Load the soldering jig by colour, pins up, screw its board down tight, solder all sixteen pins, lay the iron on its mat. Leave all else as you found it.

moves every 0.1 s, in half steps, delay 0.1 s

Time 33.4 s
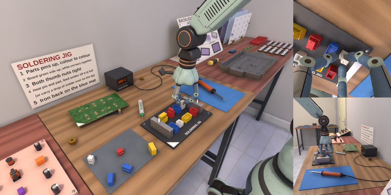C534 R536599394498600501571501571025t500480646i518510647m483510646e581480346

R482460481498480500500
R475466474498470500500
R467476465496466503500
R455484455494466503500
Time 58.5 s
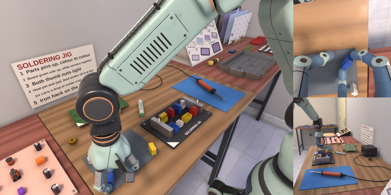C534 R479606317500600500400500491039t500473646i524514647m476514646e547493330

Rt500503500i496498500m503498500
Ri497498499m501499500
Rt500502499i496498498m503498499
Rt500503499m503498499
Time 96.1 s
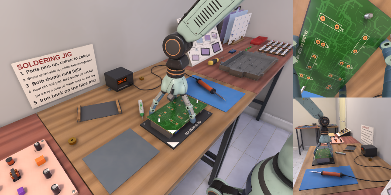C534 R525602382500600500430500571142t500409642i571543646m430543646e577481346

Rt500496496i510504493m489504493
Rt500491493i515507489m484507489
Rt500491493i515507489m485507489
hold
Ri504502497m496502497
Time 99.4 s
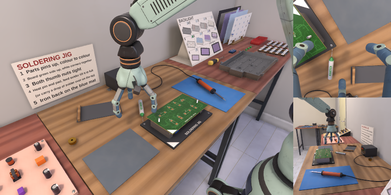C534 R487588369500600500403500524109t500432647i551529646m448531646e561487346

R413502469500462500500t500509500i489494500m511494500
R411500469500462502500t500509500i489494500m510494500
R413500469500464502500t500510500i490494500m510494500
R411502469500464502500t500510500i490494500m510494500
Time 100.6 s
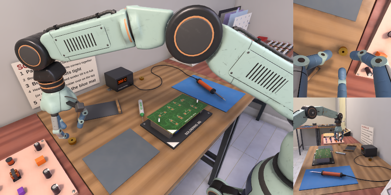C534 R438596352501600500413501450040t500469647i523513646m477513646e523523341

Rt500512497i489494495m511493495
Rt500501502i508505503m492504503
hold
R500500500500498500500
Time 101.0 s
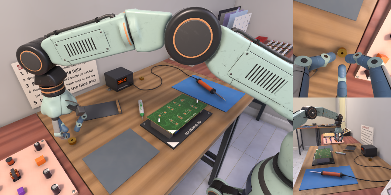C534 R438598351500600500414500449020t500478644i514508643m486508643e523523341

R498508500500492500500
R498518500500484500500
R500526500500476500500
R500528500500472500500
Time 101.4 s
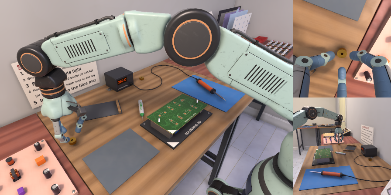C534 R437600351500600500417500444035t500474647i522513646m478512646e522524341

R500528500500478500500
R500526500500488500500
R500524500
R500518502
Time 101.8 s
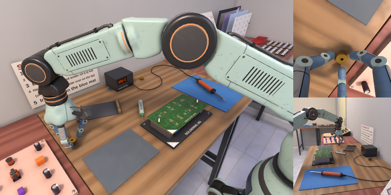C534 R437606351500600500427500432036t500474647i522513646m478512646e521525341

R500510502
hold
hold
Rt500506500i496498500m504498500
hold
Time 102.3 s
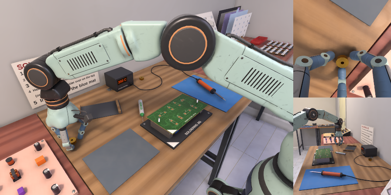C534 R437609351500600500427500431036t500474647i522513646m478512646e521526341

Rt500506500i496498500m504498500
Rt500504500i496498500m504498500
Ri496498500m504498500
Rt500504499i497498499m504498499
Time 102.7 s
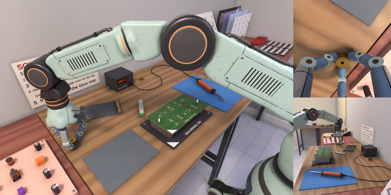C534 R437609351500600500427500431025t500481647i518511646m482510647e521526341

Rt500504498i496498498m504498498
hold
Ri497498498
hold
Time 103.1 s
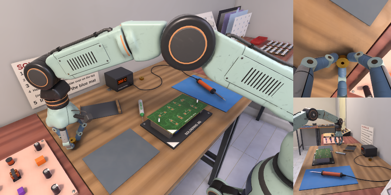C534 R437609351500600500427500431022t500483646i517510646m483510646e521526341

R500498500
R500486500
R500468500500498500500
R506452501500492500500
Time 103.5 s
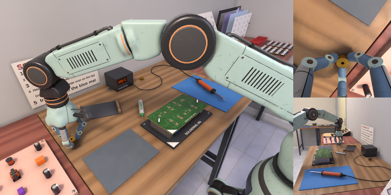C534 R438607352500600500427500431022t500483646i517510646m484510646e521526341

R513440502500486500500i496497499
R525432504500476500500m504497498
R538434505500468500500
R559450510500464500500
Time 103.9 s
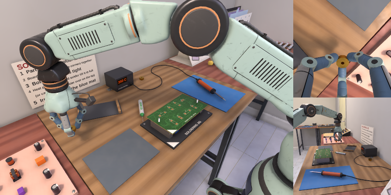C534 R440596352500600500435500424022t500483646i517510646m484510646e525519341

R576468515500464498500t500504499i496497498
R588482517500464498500i495497498
R594492515500462500500
R596496515500462500500t500504498
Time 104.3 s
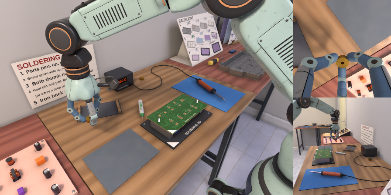C534 R459588355500600500462500408022t500483647i517510646m483509646e539503343

R597496517500464498500
R597498517500464498500
R595498517500464498500
R597498517502462498500
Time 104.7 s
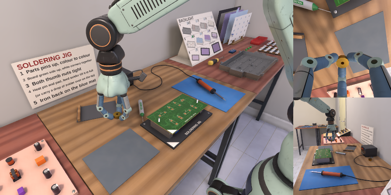C534 R480587359500600500489500401021t500483646i517510646m483509646e555490344

R595498517502464498500
R595498517500466498500
R590500516500470500500
R575506513500472500500
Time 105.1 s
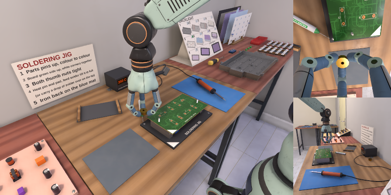C534 R500587363500600500515500401021t500483646i517510646m483509646e570482342

R556514508500472498500
R532520506500482498500
R513522504500488498500
R502516500502458498500
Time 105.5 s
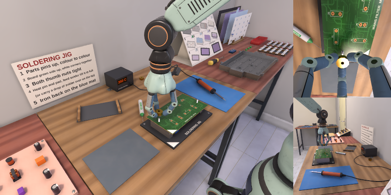C534 R511590364500600500531500405021t500483646i517510646m483509646e578479341

R498506500502422500500
R500500500500406500500
R500498500500410500500
R500498500500442500500
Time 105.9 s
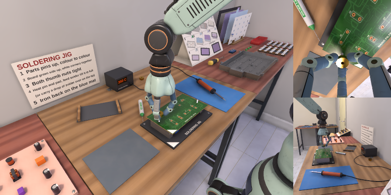C534 R511592364501600500577500436021t500483646i517510646m483509646e577479341

R500500500500478500500
hold
hold
R498504500
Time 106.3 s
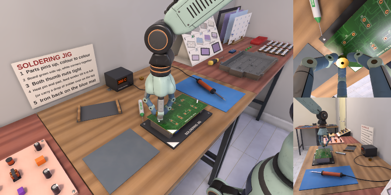C534 R511592364501600500587500451021t500483646i517510646m483509646e577479341

R498510500502500498500
R498512500
R500512500
R500512500
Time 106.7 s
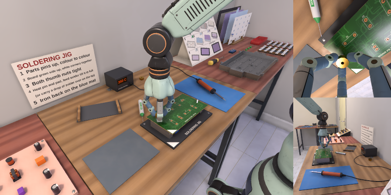C534 R511594364502600501587499451021t500483646i517510646m483509646e576480342

R500510500
R500510500
R500510500
hold
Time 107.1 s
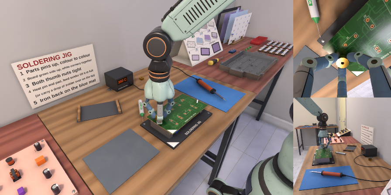C534 R511596364502600501587499451021t500483646i517510646m483509646e575480342

hold
hold
R500500500500546500500
R500500500502592500500
R500500500502608502500
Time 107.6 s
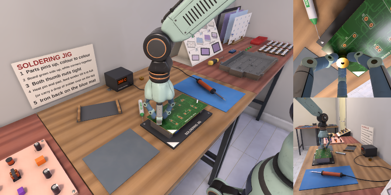C534 R511597364502600501580499439021t500483646i517510646m484510646e574481342

R500500500502610502500t500503499i494498497
R500500500500612502500
R500500500500612502500
R500500500502612500500
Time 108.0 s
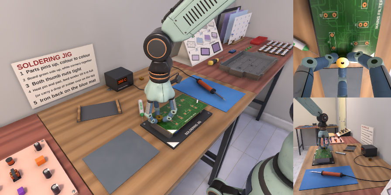C534 R511597364502600501510501401022t500482647i517510646m484510646e574481342

R498500498502610500500
R498500498502610502500
R500500500502610502500
R500500500500610502500
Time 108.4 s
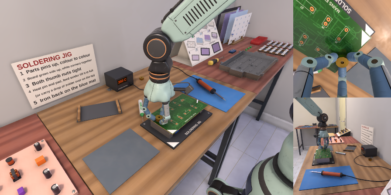C534 R511597364502600501433502426021t500482647i517509646m484509646e574481342

R498500500500612502500
R498500500502612500500
R500500500502610500500
R500500500502612502500i495499498m502497499
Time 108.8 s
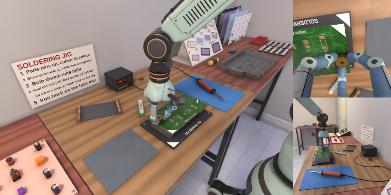C534 R511597364502600501400502499021t500481647i516510646m484509646e574481342

R500500500500610502500
R498500500500610502500
R498500500502610502500
R498500500502610502500i497497499
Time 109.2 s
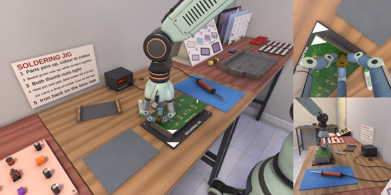C534 R511597364502600501432501573021t500481647i516510645m484509646e574481342

R500500500502610502500
R500500500502610502500
R498500500502610502500
R498500500502612500500
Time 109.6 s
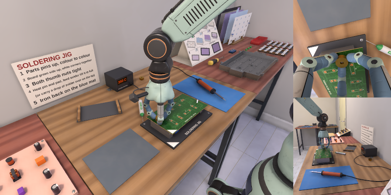C534 R511597364502600501507499600021t500481647i516510646m483509646e574481342

R498500500500610500500
R500500500502612502500
R500500500502612502500t500505498i498497499m504495498
R500500500502610502500
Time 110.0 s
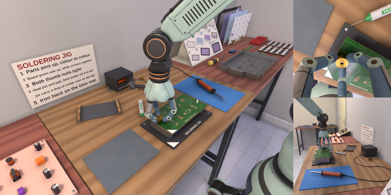C534 R511597364502600501579498561021t500482647i515510646m483510646e574481342

R498500500502602502500
R498500500502564500500
R498500500500524500500
hold
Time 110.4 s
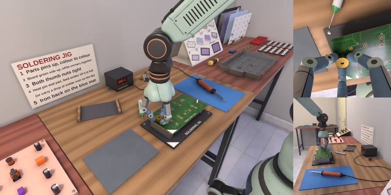C534 R511597364502600501600498497021t500482647i516510646m483510646e574481342

hold
Rt500502499i499498499m502497499
Rt500501500i499500500m500499500
Rt500498500i502501500m498501500
R500500500t500496500i504502500m496502500
Rt500495500i504502500m496502500
Rt500495500i503501500
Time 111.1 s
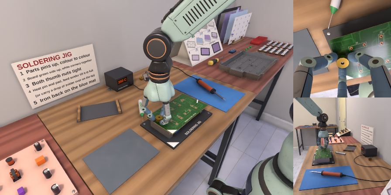C534 R511597364502600501600498495027t500480647i518512646m481512647e574481342

Rm499500500
hold
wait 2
R500500500500476500500
R500500500500432498500
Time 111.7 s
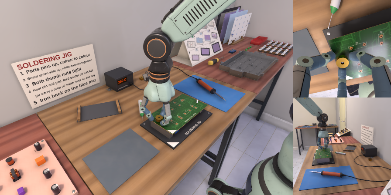C534 R511597364502600501600498498033t500476647i521513646m479512647e574481342

R500500500498400498500
R500500500498390498500
R500500500498390500500
R500500500498390500500
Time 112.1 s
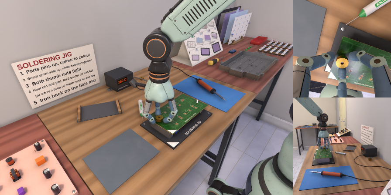C534 R511597364502600501576498564033t500476647i521513646m479512647e574481342

R500500500498390498500
R500500500498392498500
R500500500498390498500
R500500500498390500500
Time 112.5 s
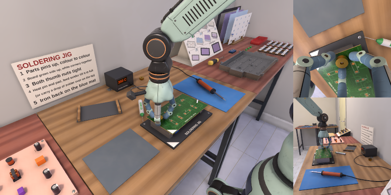C534 R511597364502600501505499600033t500476647i521513646m479512647e574481342

R500500500498388500500
R500500500498390498500
R500500500500390498500
R500500500498390500500
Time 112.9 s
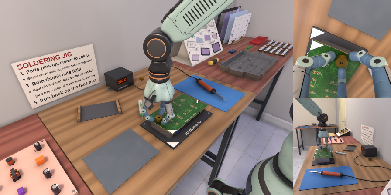C534 R511597364502600501430501571033t500476647i521513646m479512647e574481342

R500500500498390498500
R500500500500390498500
R500500500498390498500
R500500500498390498500
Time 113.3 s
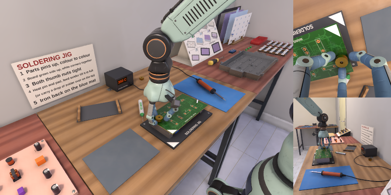C534 R511597364502600501400502507033t500476647i521513646m479512647e574481342

R500500500498390500500
R500500500498388500500
R500500500498388498500
R500500500500390498500
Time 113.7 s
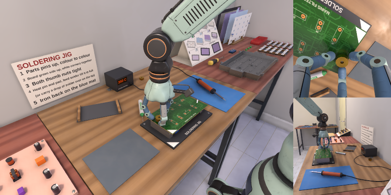C534 R511597364502600501435502424033t500476647i521513646m479512647e574481342

R500500500500390500500
R500500500498390500500
R500500500498390498500
R500500500498390498500
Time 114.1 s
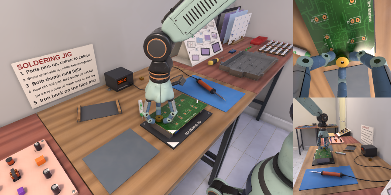C534 R511597364501600501501501400033t500476647i521513646m479512647e574481342

R500500500500414500500
R500500500500458500500
hold
hold
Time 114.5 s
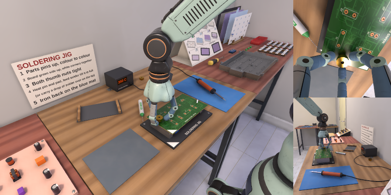C534 R511597364502600501557500418033t500476647i521513646m479512647e574481342

R502500500500500500500t500505500i497497500m505497500
hold
Rt500505500i496498500
R500502500500508500500t500501500i498499500m501499500
R500502500500542500500t500504498i496498498m505497497
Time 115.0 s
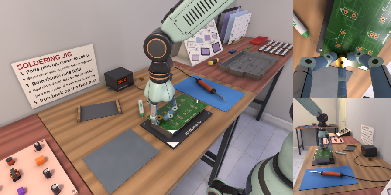C534 R511597364502600501557500418024t500480647i518510646m483510647e574481342

R500500500502582500500
R500500500502600502500m505497498
R500500500502602502500t500504499i496498499
R502498500500604502500t500505498i495498498m505497498
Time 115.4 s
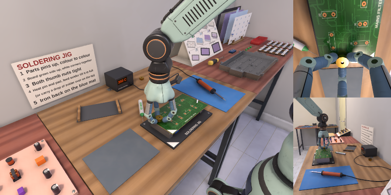C534 R511597364502600501520501402022t500481646i517509646m484509646e574481342

R502498500500604500500i494497498m506496498
R500500500502604500500t500506497i494497497m506496497
R500500500502604500500t500507497i493496497m508495496
R502498498502604502500
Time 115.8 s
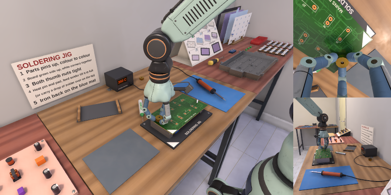C534 R511597364502600501446502416021t500481646i516509646m484509646e574481342

R502498498502604502500m507496497
R500498498500604502500
R500498500500604502500
R500498500502602500500
